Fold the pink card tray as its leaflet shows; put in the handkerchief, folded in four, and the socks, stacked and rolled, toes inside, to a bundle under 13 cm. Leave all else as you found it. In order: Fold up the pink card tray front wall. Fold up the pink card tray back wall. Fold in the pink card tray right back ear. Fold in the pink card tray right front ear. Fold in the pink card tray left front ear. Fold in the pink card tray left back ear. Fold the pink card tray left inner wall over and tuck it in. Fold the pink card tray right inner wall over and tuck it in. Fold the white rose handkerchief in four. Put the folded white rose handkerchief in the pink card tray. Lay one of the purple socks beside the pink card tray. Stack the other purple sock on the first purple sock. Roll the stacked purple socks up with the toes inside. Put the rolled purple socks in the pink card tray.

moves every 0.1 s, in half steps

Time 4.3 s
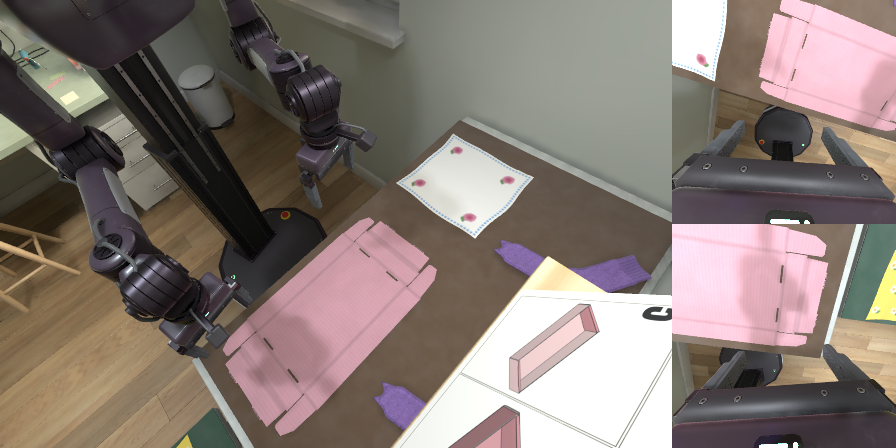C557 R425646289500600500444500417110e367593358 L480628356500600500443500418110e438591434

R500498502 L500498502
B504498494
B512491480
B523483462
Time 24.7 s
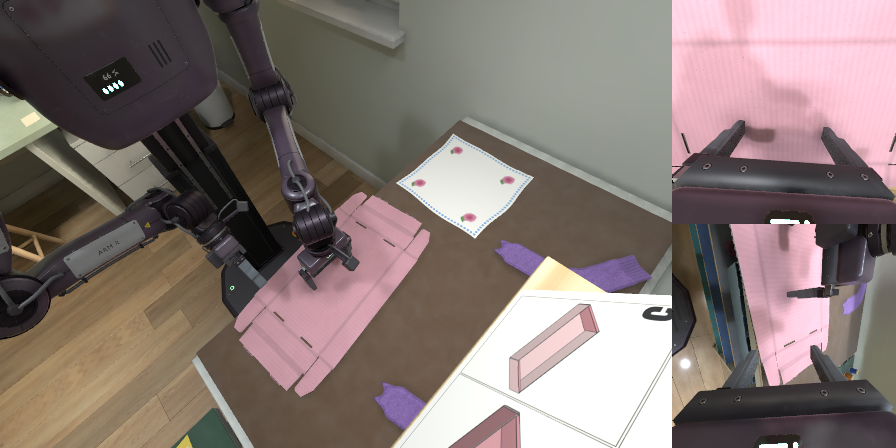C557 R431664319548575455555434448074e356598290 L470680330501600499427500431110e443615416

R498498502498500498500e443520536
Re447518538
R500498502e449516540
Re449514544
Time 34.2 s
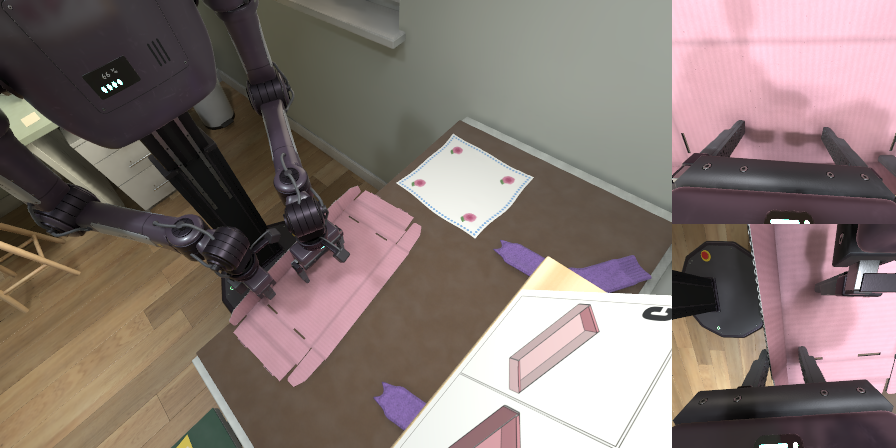C557 R430677318500600499576500435041e344613342 L466680335500600500427500431110e441615421

hold
R500492504 L500514504
R498486504 L500518504
R498488502 L500520504
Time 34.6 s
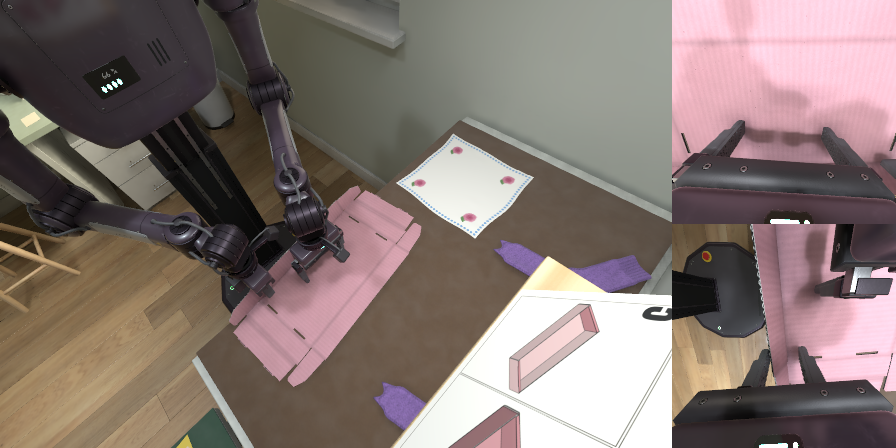C557 R430675319500600500576500435041e344613342 L466680335500600500427500431110e441615421

R500490498 L500524504
R508488492
R516488487
R519492485
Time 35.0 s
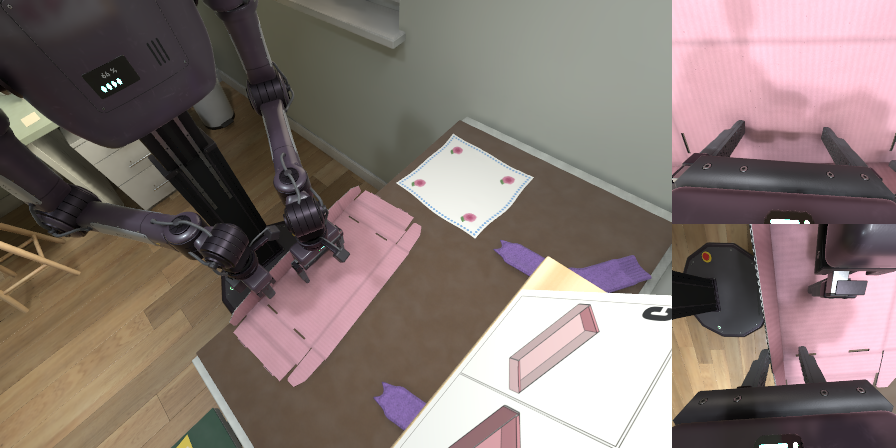C557 R432672317500600500576500435041e345613342 L466680335501600500427500431110e441615421

R519496485
R519500485
R519502485
R519504485
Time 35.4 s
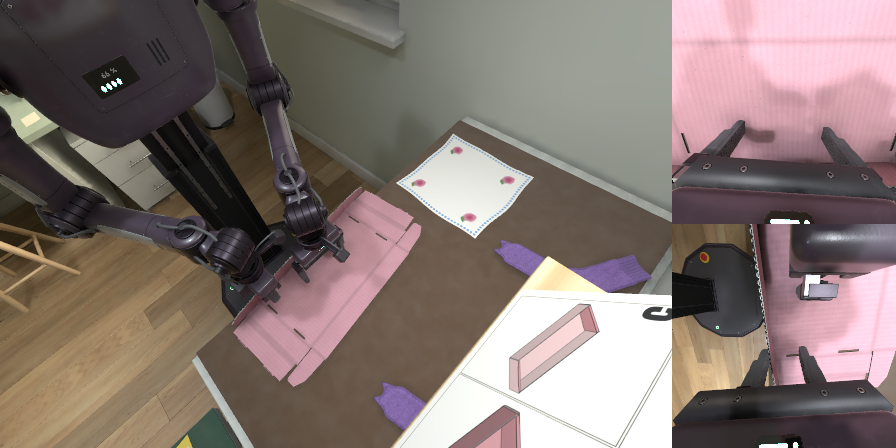C557 R435672314499600500576500435042e349614341 L466680335501600500427500431110e441615421

R519508485
R516510487
R514512488
R514516488
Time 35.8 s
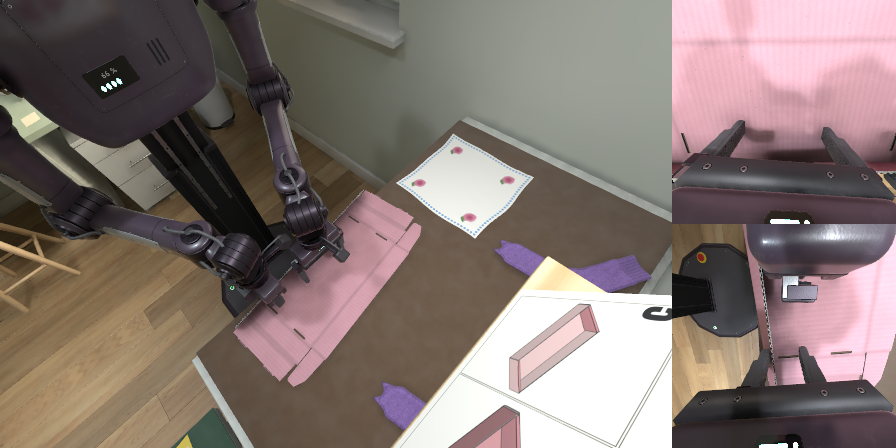C557 R438673312499600500576501435042e353615340 L466680335501600499427500431110e441615421

R512518488
R508514492
hold
hold
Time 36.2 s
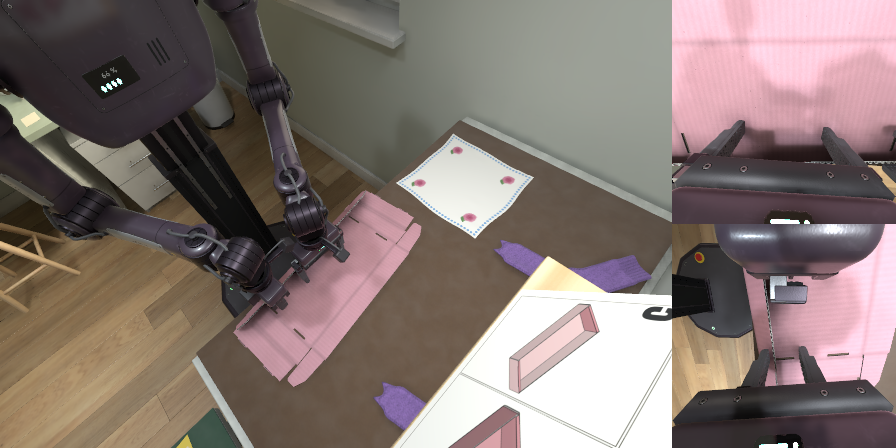C557 R439674311499600500576500435041e355615340 L466680335501600500427500431110e441615421

R502508498
hold
R504510496
R506514494
R506516494
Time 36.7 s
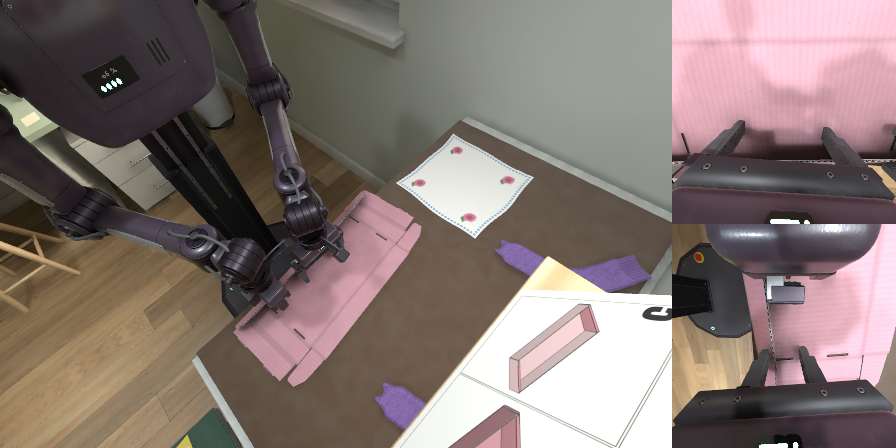C557 R440675310499600500576501435042e355615340 L466680335501600499427500431110e441615421

R506518494
hold
hold
hold
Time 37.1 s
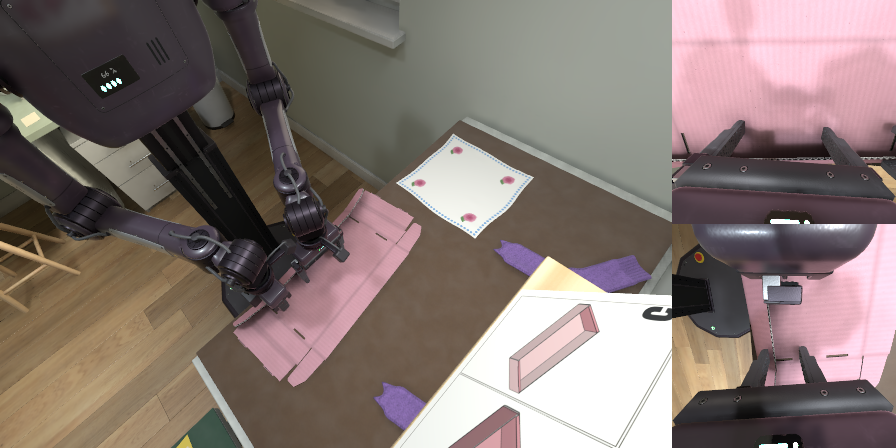C557 R440675310499600501576501435042e356615340 L466680335501600499427500431110e441615421

hold
R504514496
hold
hold
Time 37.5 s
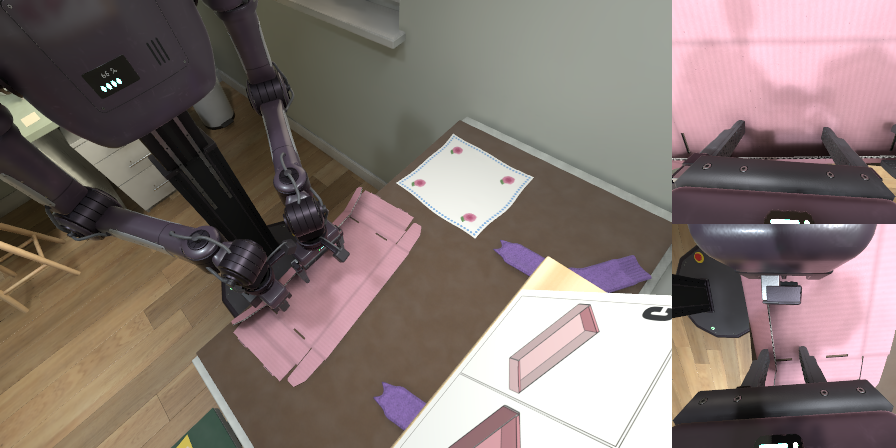C557 R440675310499600501576501435042e356615340 L466680335501600499427500431110e441615421

hold
hold
hold
hold
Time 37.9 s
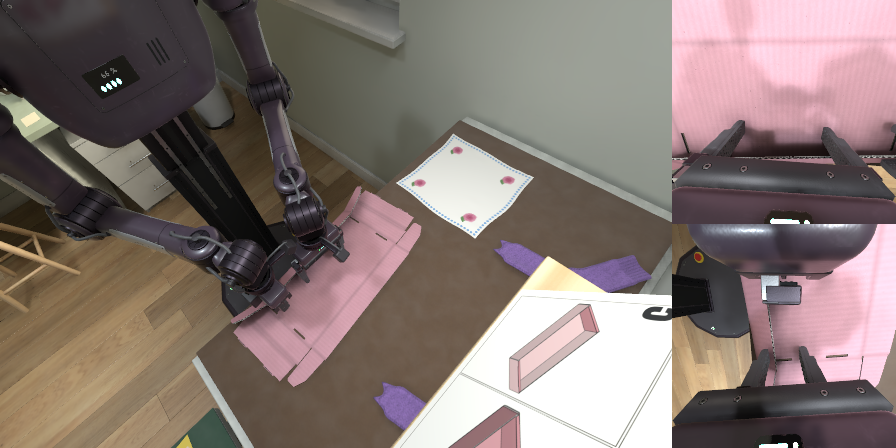C557 R440675310499600500576501435042e356615340 L466680335501600499427500431110e441615421

R498504502
R492494508
R486490512
R483490515
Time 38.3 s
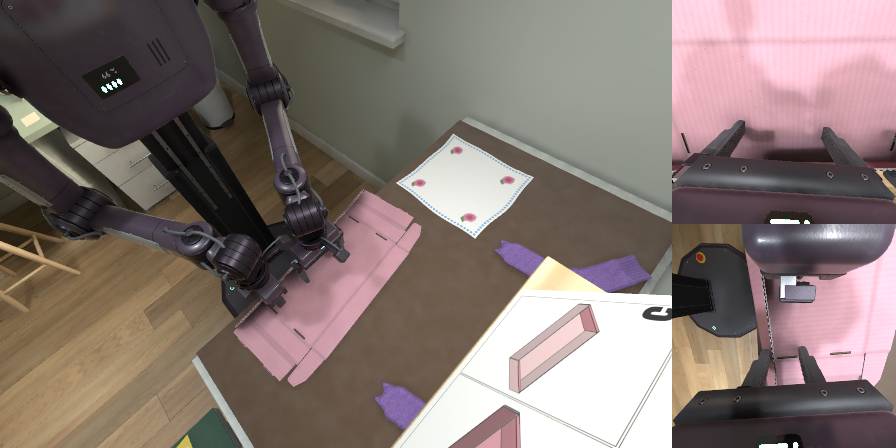C557 R438673312500600500576500435041e353615340 L466680335500600500427500431110e441615421

R479492517 L500522504
R479496517500500500509 L500518504
R481506517 L500516504
R481514517 L500514504
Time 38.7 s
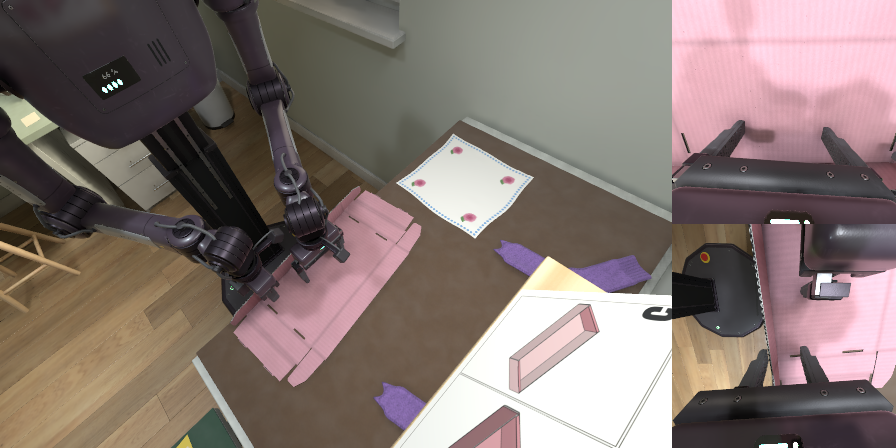C557 R433673316500600500576500435050e348614341 L466680335500600500427500431110e441615421

R479516517 L500510504
R481514515 L500508504
R488508512
hold
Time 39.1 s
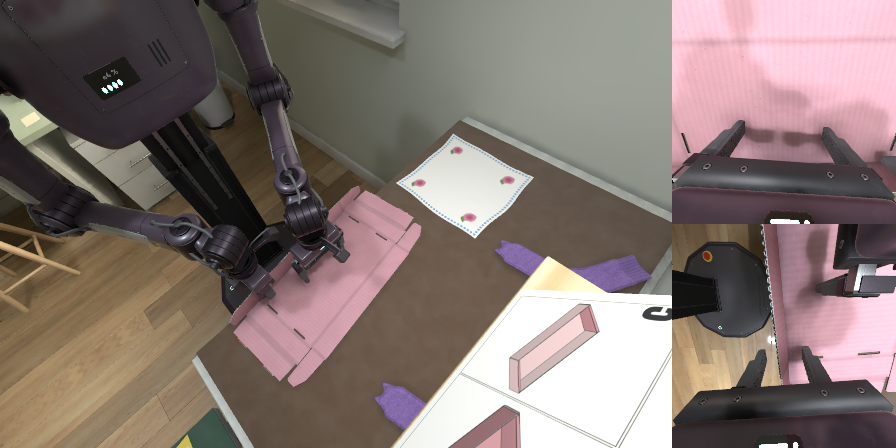C557 R430675319500600500576500435050e343613342 L466680335500600500427500431110e441615421

hold
hold
R500496500 L500504504
R500482500e500482500 L500490504e500482500
R500466502e500464500 L500472504e500464500
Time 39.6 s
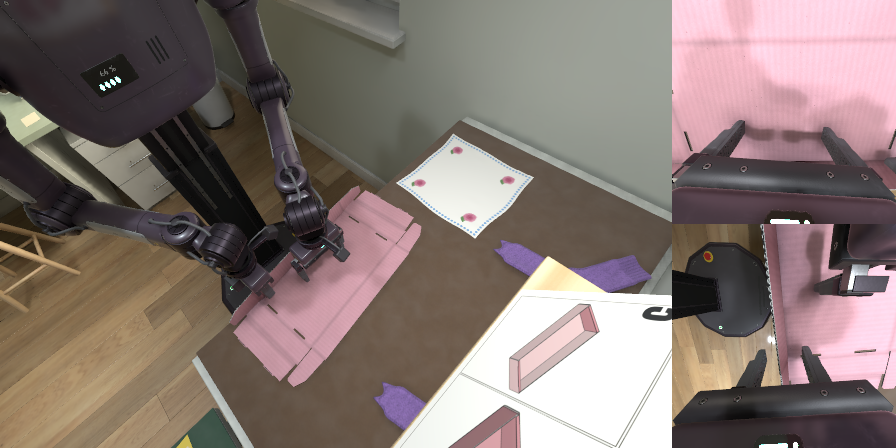C557 R430674318500600500576500435050e343612342 L466679335500600500427500431110e441613421

R498458502e500456500 L500458502e500456498
R498460502e500458500 L498458502e500458498
R498466502e502464500 L498466500e500464496
R500482500e502480500 L500482500e500480496
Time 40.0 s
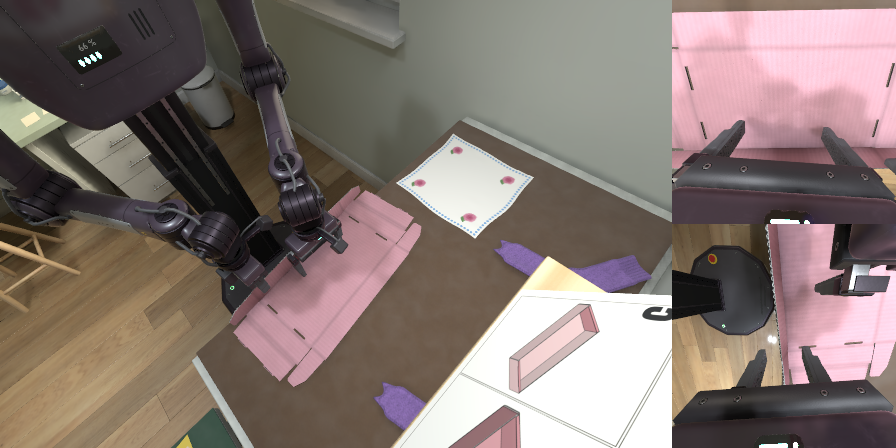C557 R430664319500600500576500435050e343602342 L466670335500600500427500432110e441604421

R500496500e502494500
Re500502500
hold
hold
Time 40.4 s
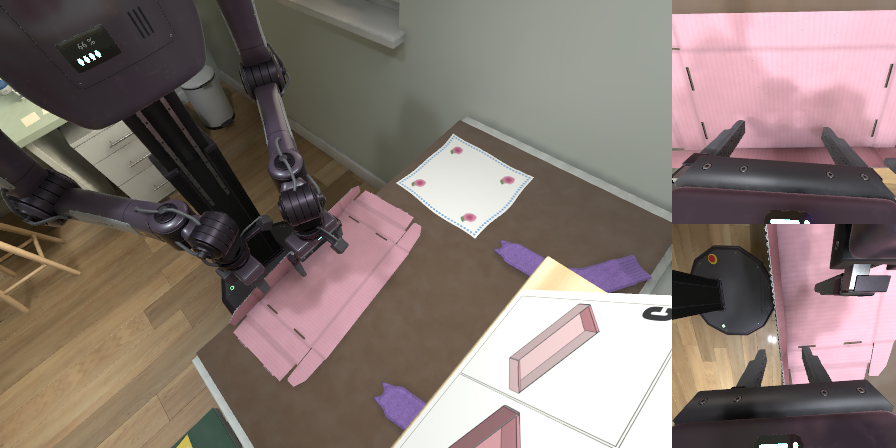C557 R430664318500600500576500435050e343602342 L466670335500600500427500431110e441604421

L512486514500500500494
R500500504500500498497 L527474525500500500489
R508502512498500496500 L541474531
R515502521494500494495 L551478538500500500483
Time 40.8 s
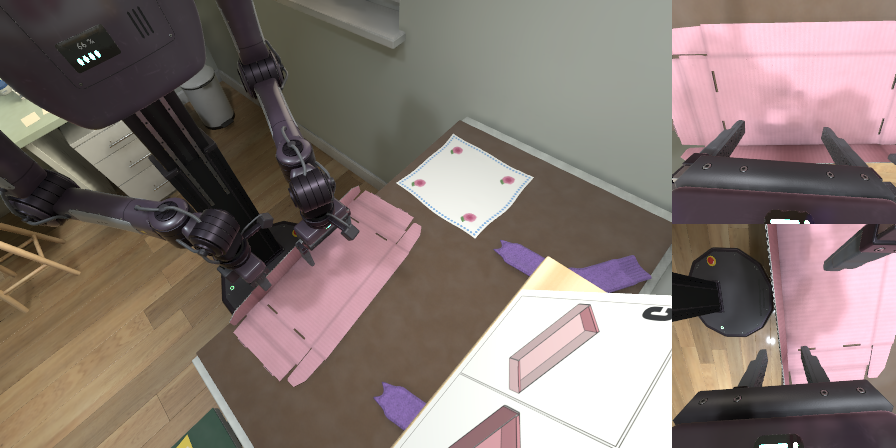C557 R431664320501600499576499435047e343602342 L471666339500600500427500432110e439603424

R519502527494500494500 L559482544
R525504531494500494497 L565484546500500500489
R527506535494500494500 L570486548
R529508537494500492497 L574488550500500500494
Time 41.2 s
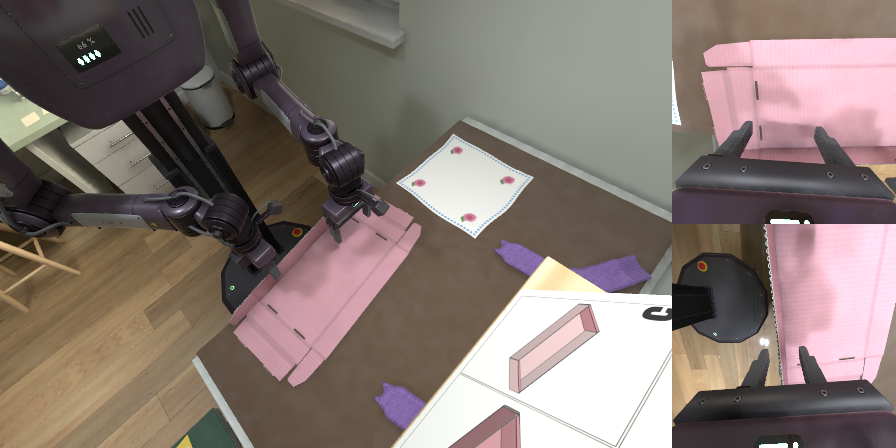C557 R437666327507600494576491435039e343602336 L488662351500600499427499432083e436603425

R531508539494500492500 L574490552
R531510541494500492500 L576492553500500498494
R531512541494500494500e531504485 L576494551
R531514539494500494496 L574496550502500500500
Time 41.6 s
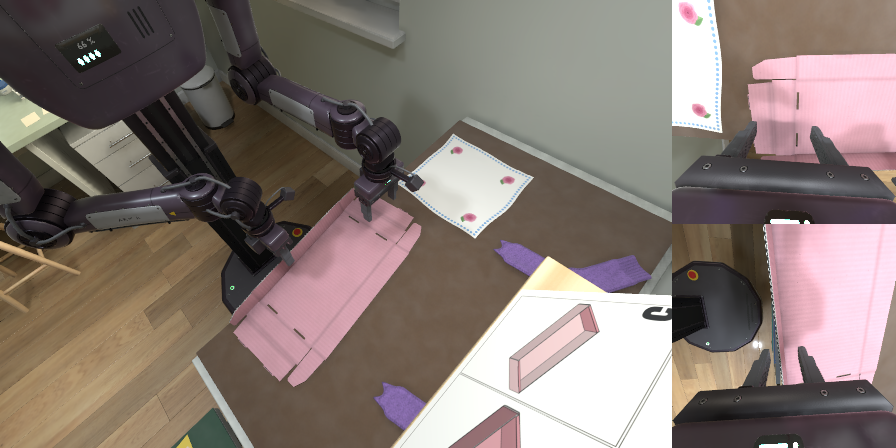C557 R445668336512599489575484436035e349603330 L506660362500600499427499432076e435603420

R529516539494500492500 L572496548
R525520535494500492500 L569496546
R521522529494500494500 L563496542
R517524523494500494500 L557498538
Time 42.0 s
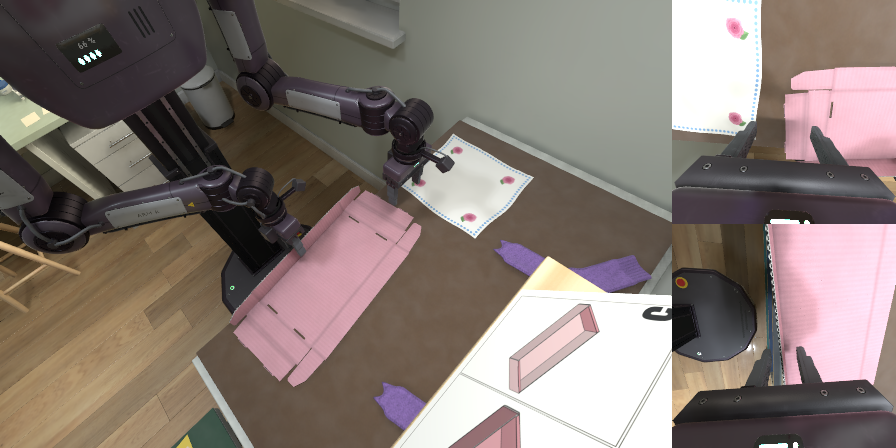C557 R450673342516598485574478436035e356603327 L520660371499600500427499432076e441604415

R511526516496500492500 L549498534
R506524508496500492500 L539496527
R502512504 L520496515
hold
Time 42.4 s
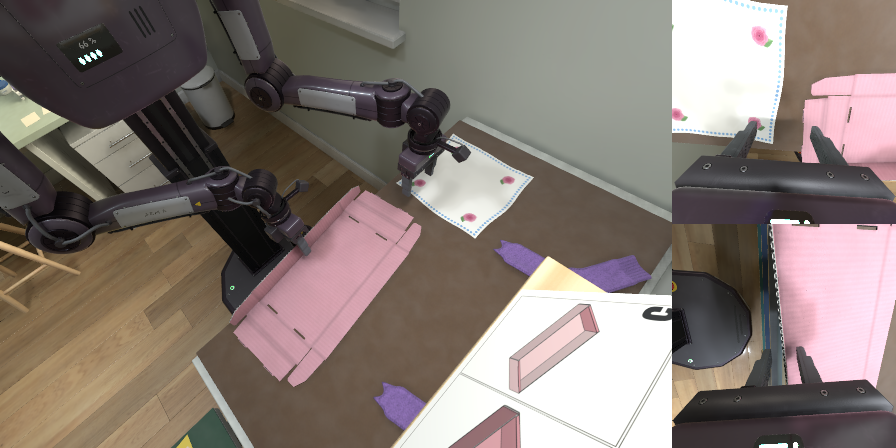C557 R452677344521596482573473437035e358603327 L529660377499600500427500432076e446604413

L498498500
R496500500
hold
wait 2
L496496500
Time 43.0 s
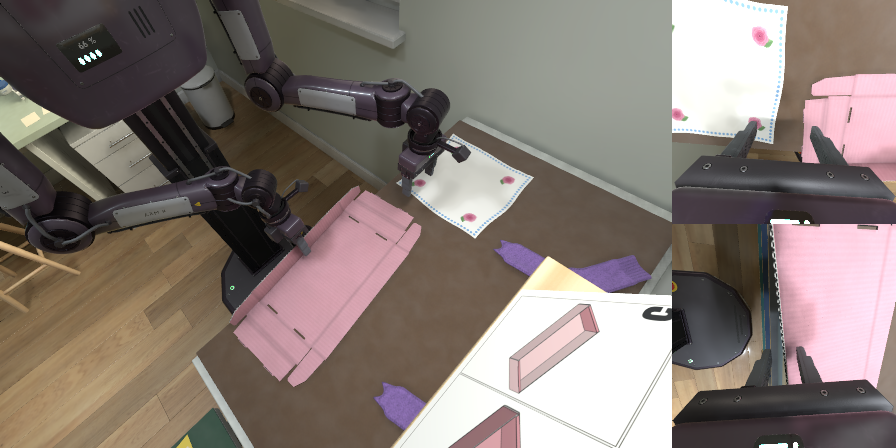C557 R452678344521596482573473437035e358603327 L529660377500600500427500432076e446604413

hold
hold
hold
R498500500500500500465
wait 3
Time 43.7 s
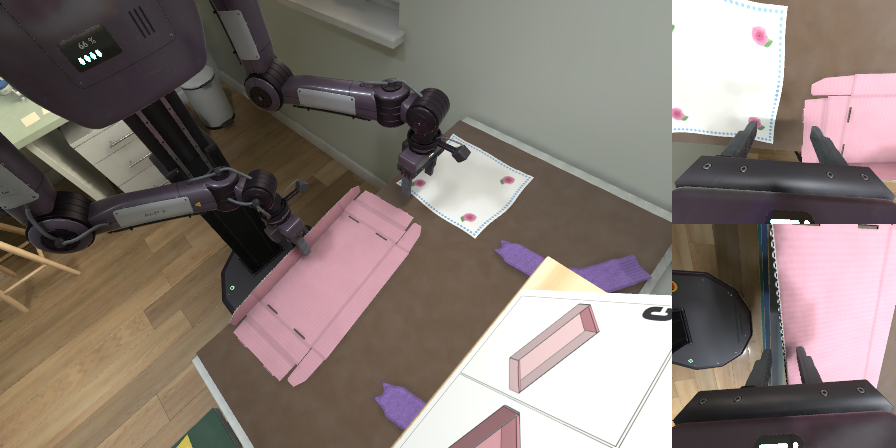C557 R452678344521596482573473437035e358603327 L528660377500600500427500432076e446604413

hold
hold
hold
hold
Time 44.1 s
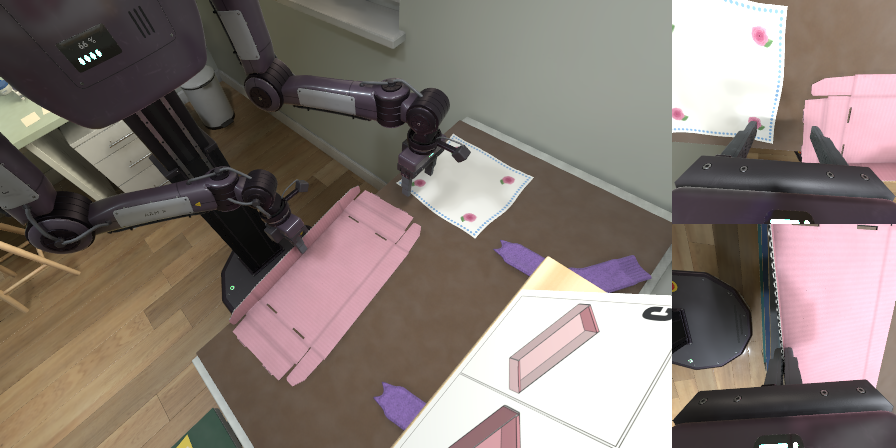C557 R452678344521596482573473437003e358603327 L528660377500600500427500432076e446604413

R496498500
hold
hold
hold
hold
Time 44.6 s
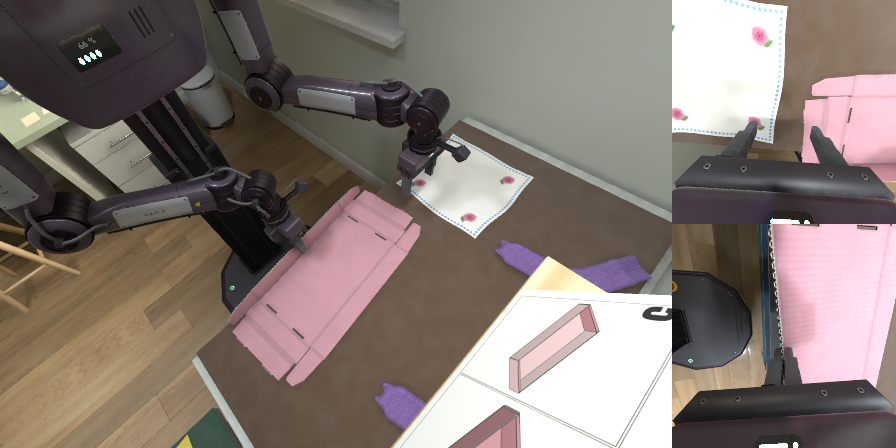C557 R452678344521596482573473437002e358603327 L528660377500600500427500432076e446604413

Re504498490
Re509494468
Re513492458
Re515492458
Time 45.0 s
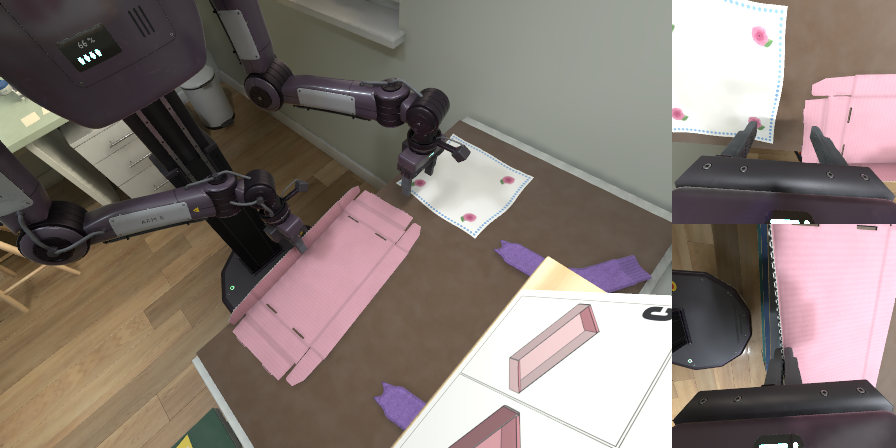C557 R452678344521596482573472437002e360602321 L528660377500600500427500432076e446604413

Re519490463
Re521488465
Re525488467
R498500502e529488469
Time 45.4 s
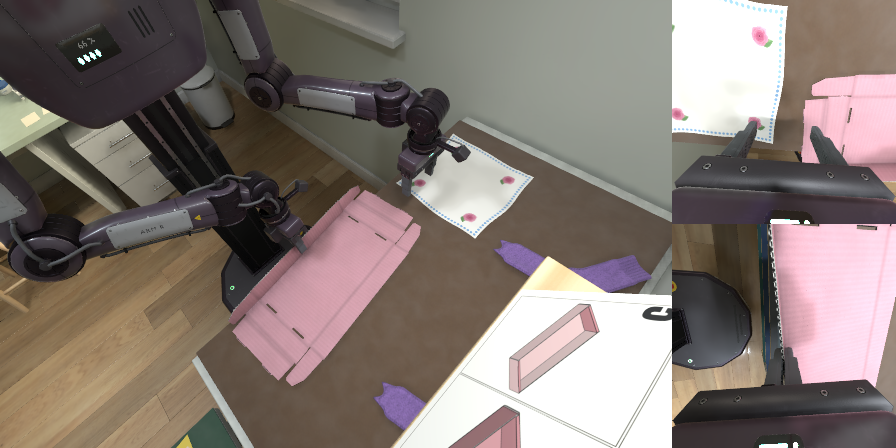C557 R452678344521596482573472437002e364599312 L528660377500600500427500432076e446604413

Re531486471
Re535484473
R500498500500500500500e541482473
Re545480473
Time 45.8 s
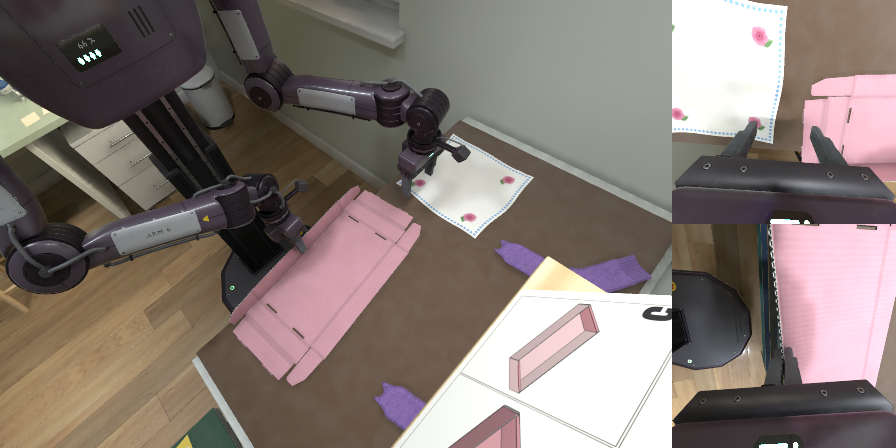C557 R452678344521596482573472438002e373595305 L528660377500600500427500432076e446604413

Re549476474
Re555472476
Re559466478
R498500502e563462480
